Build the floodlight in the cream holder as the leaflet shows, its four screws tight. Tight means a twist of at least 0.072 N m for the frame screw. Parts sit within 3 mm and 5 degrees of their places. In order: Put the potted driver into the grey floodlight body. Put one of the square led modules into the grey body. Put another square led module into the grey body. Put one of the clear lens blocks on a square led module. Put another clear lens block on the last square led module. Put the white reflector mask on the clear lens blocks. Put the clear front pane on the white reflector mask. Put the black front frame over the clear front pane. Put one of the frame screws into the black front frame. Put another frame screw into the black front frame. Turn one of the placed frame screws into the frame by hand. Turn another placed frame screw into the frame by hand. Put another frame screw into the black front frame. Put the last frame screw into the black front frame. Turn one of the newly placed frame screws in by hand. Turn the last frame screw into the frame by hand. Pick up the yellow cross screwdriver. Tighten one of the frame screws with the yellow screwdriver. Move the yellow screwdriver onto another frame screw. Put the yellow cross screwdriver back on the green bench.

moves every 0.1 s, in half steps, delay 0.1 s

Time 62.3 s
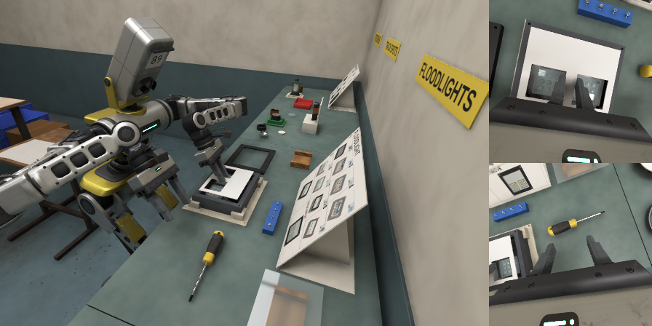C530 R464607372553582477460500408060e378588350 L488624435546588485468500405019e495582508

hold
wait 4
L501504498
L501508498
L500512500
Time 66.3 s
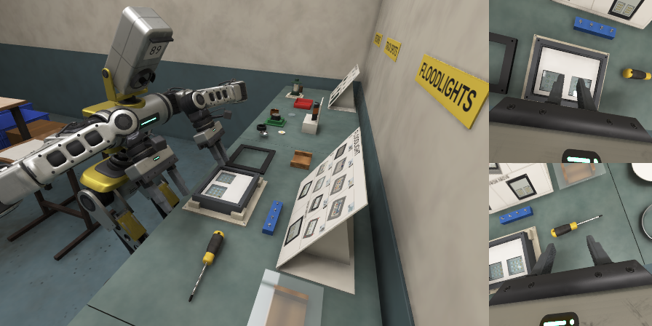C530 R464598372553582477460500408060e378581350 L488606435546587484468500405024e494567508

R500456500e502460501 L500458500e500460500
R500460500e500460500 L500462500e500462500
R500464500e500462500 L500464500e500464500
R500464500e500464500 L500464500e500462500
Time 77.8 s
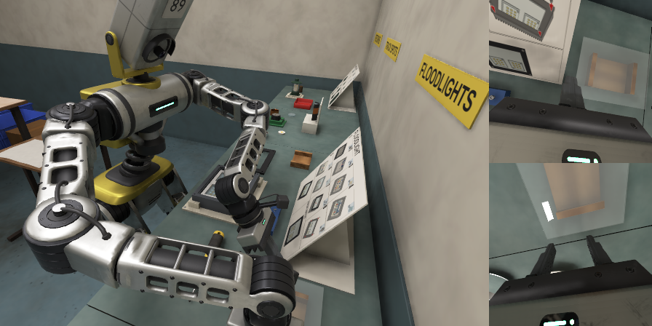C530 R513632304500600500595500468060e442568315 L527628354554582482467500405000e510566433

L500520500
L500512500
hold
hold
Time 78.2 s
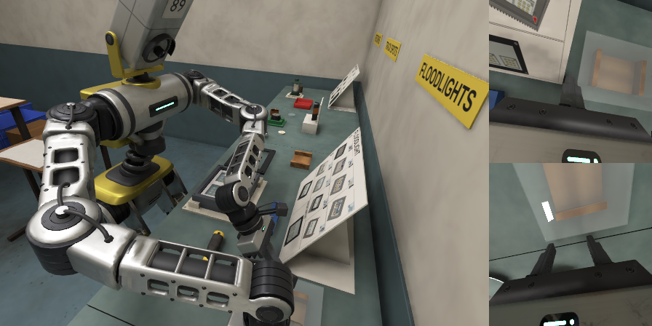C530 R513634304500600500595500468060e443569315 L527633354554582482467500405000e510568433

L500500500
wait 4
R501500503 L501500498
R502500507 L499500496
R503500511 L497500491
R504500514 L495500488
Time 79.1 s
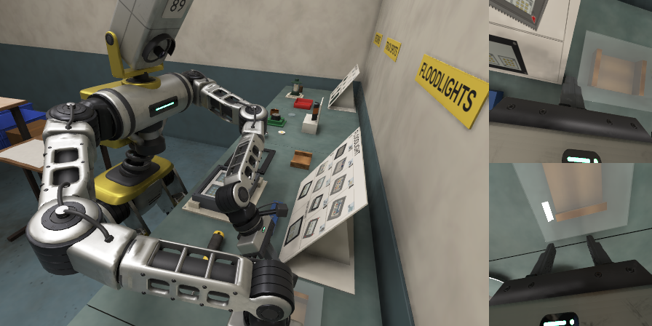C530 R513634304500600500595500468060e443569315 L527633354554582482468500405000e509569432

R505502512 L495502490
R506502513 L495502490498500499500
hold
R506500514 L495500490
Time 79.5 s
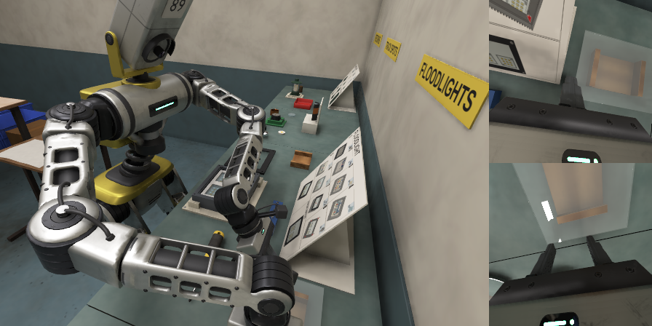C530 R513634305500600499594500467060e443569315 L527633353555582483469501405000e508569431

R506496514 L495496490
R506488514 L495488490
R506472513 L493472489
R506460513 L493458489
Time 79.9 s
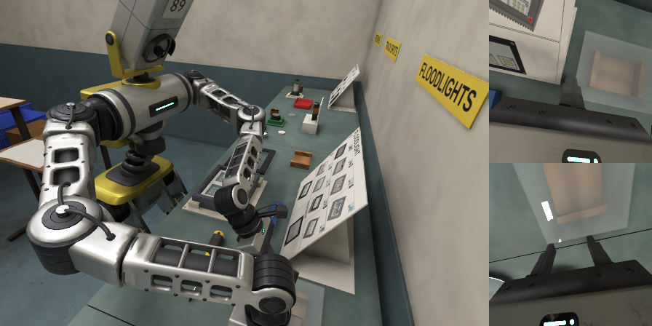C530 R513633305499600498594500467060e443568315 L527632353555582484469502405000e508568431

R506456514 L493454489
R506458514 L492456491
R506468514 L493466489
R506480514 L493478489
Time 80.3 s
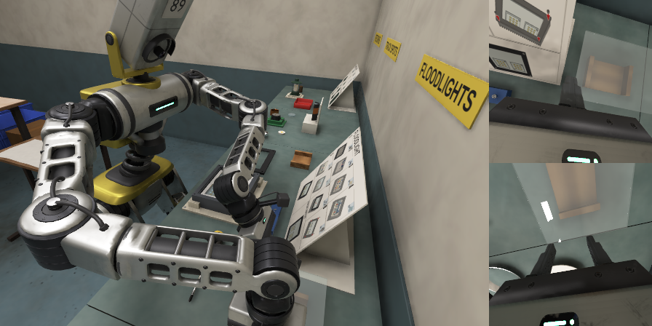C530 R513624305499600498594500467060e442565314 L527623353555582484469502405000e509564432

R506490513
hold
hold
hold
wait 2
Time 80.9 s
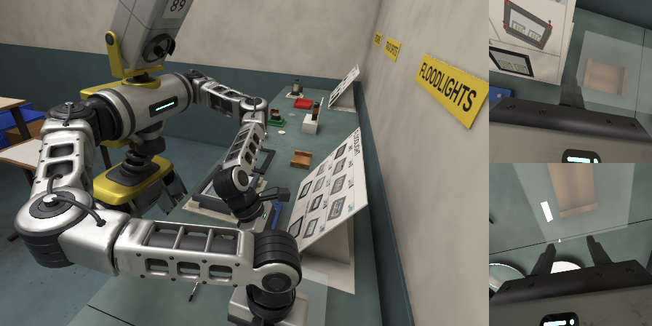C530 R513622305499600498594500467060e442564314 L527621353555582484469502405000e509562432

hold
B496500500
B486500500
B473500500
B460500500
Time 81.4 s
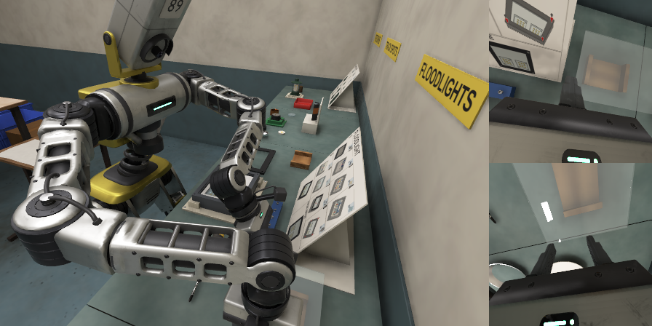C530 R510622306499600498594500467060e440564315 L524621354555582484469502405000e507562433

B450500500
B443500500
B441500501
B443500501
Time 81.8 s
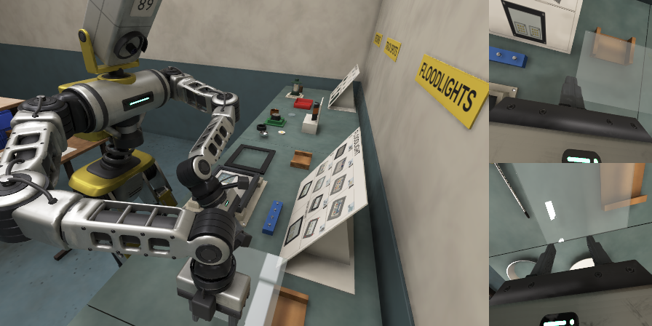C530 R489622316499600498594500467060e421564324 L503621364555582484469502405000e488562441

B449500500
L495498490 B457500500
B468500500
B482500500
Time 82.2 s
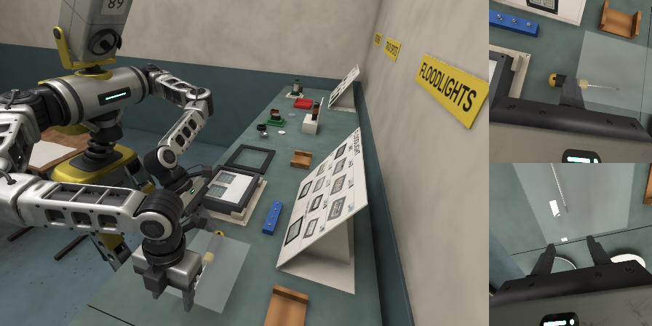C530 R469622325500600498595500467060e400564333 L483621373555582484469502405000e467562451

hold
hold
hold
hold
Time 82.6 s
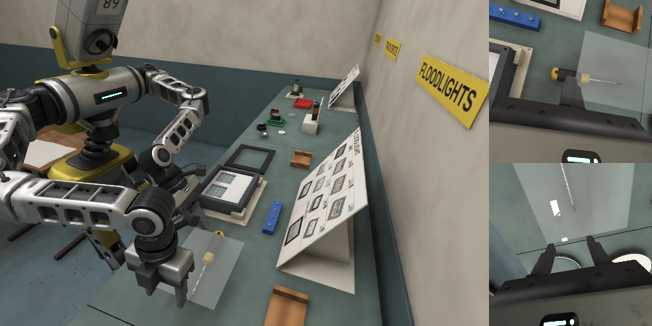C530 R467622326499600498595500467060e396564335 L481621374555582484469502405000e463562453

hold
hold
R505500523 L494498498
R507498536 L494496511
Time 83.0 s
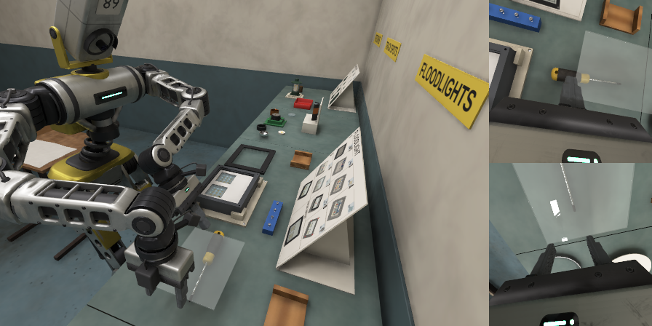C530 R467622326499600498595500467060e396564335 L481621374555582484469502405000e463562453

R510498554 L497496528
R511500569 L500496546
R513500584 L501496561
R514498595 L503496570
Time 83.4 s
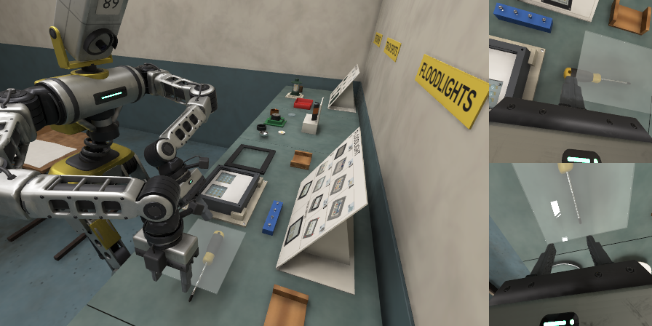C530 R468622336499600498595500467060e396564335 L482621384555582483469502405000e469561460

R516498600 L503498577
R515498604 L503496581
R515498604 L503496581
R515498604 L503498581
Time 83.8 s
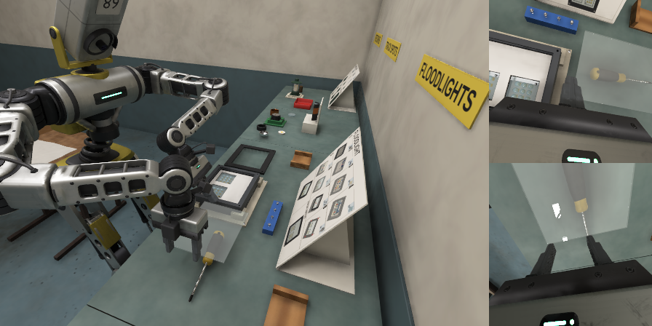C530 R470622355499600498595500468060e400565338 L484620403555582483469501405000e478559476

R513498603 L502498578
R514496601 L503496577e515488576
R514496601 L502496578e512486581
R515496604 L504496579e505492588
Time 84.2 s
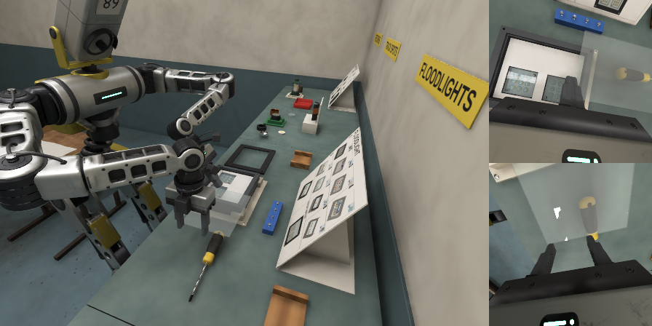C530 R472621374499600498595500468060e407566342 L485620422555582483469502405000e482558493

R515498604 L503496581e499492588
R515498604 L503496581e493492592
R513496603503500497500 L504496579e486492594
R513496603 L504496579
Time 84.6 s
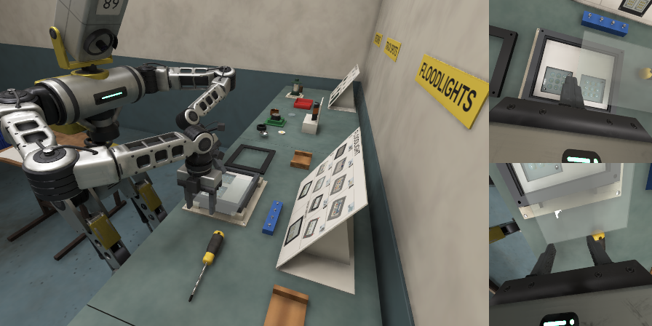C530 R474621394499600498595500469060e416566350 L487620442555582484469502405000e482556513

R512500594 L503498570
R510502581 L501502557
R508506561 L498506537
R507506544 L498506520
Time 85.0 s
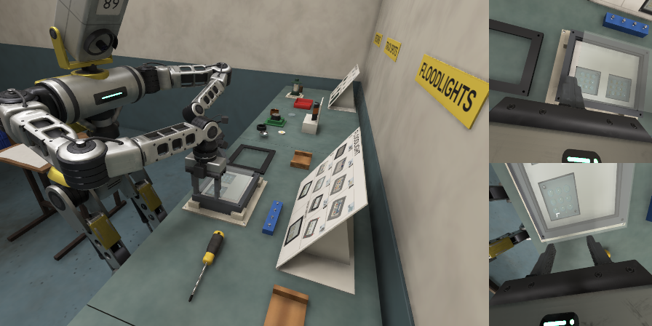C530 R476622410499600497595500469060e424567360 L489621458555582484469502405000e477556533

R505506529 L496506505
R505504518 L496504494
R504502514
hold
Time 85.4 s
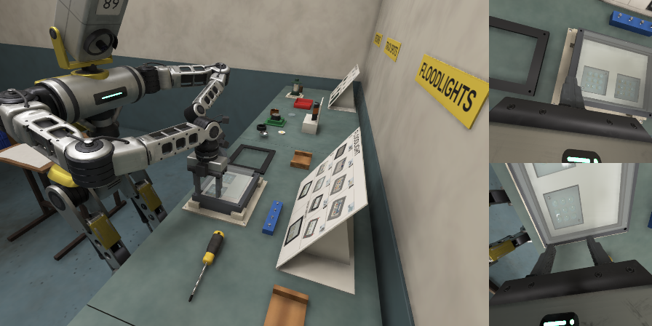C530 R476624413499600497595500469060e426568363 L489622461555582484469502405000e475557538

hold
L493498489496502501500
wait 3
R502500513 L495500488
R502502513 L496504486495504503500
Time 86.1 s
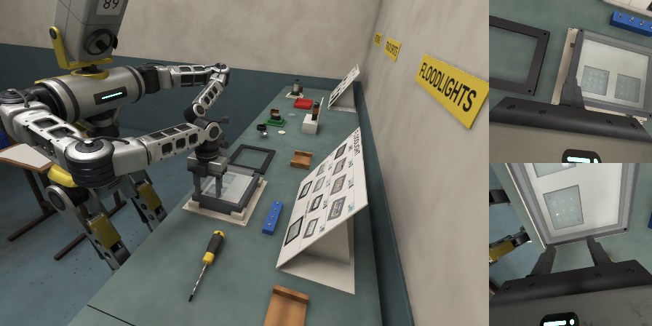C530 R476624413499600497595500469060e426568363 L489622461556582484470502405000e475557537

R503506511505502497500 L496508486495506503500
R502510513505504497500 L498508487
R502512513 L495510488
R502510513 L494510487
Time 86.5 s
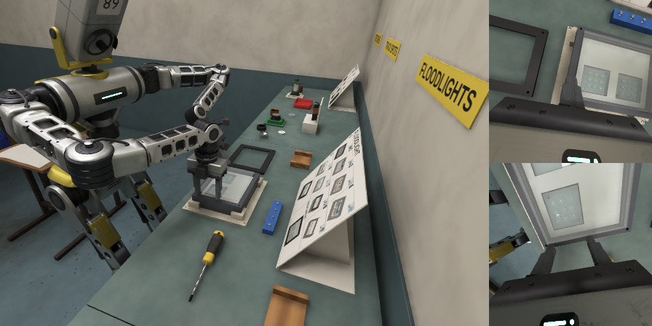C530 R476625413499600497595500468060e426569363 L490624461555582483469502405000e475558537

R505506512 L494506487
R504504514 L495502488
hold
R502500513
